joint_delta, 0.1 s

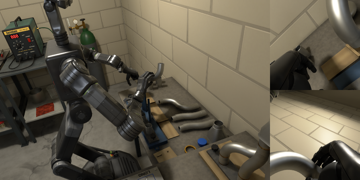R joints 38 37 -89 104 -101 -55 120, 428 4 234, 87 48 -16, 0 31 95, 31, tips 16 22 125, 21 69 125, 4 69 125, -12 72 121, -28 68 109. L joints 26 52 -56 131 17 -78 62, 362 183 126, 0 0 -100, -100 7 0, 26, tips 15 -18 124, 15 -75 125, 6 -43 75, -10 -40 66, -21 -39 60. Torso joints 369. Base. Camera 69 -1062 876, 19 82 -53, 94 -31 -13

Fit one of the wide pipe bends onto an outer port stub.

R453477478460383375540485t502531490i499484495m501491497r500498500l500499500 L500500500500499500500499t500500500i500500500m500500500r500500500l500500500 B500500500
